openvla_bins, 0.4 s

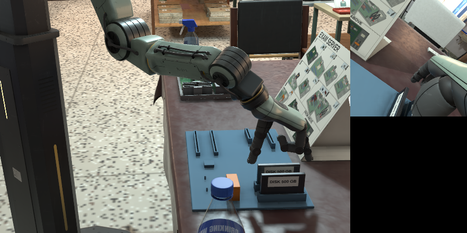R 248 93 1097, 4 91 40, 100 -5 1, 79, tips 20 -11 148, 19 122 149, 8 52 90, -13 48 80. Base. Camera 1398, -2 -92 -40

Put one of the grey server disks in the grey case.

127 139 134 128 128 128 175 128 128 128 128 128 128 128 128 128 128 128 128 128 128 128
